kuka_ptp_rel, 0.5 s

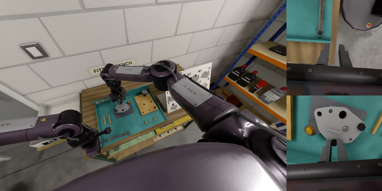R joints 84 -6 -108 48 -73 7 -61, 557 30 888, 0 1 -100, -45 89 1, 11. L joints 97 49 -125 134 -65 -17 -94, 292 180 898, 0 0 -100, -100 -9 0, 20. Torso joints 786. Base. Camera 128 -20 1489, 58 -18 -79, -29 -96 0

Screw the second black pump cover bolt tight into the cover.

R: PTP_REL {A1 0.10, A2 -0.25, A3 -0.22, A4 -0.02, A5 0.04, A6 -0.01, A7 57.84}
R: GRIP(0.4)
L: PTP_REL {A1 0.06, A2 0.09, A3 0.01, A4 0.05, A5 -0.03, A6 0.05, A7 -0.04}
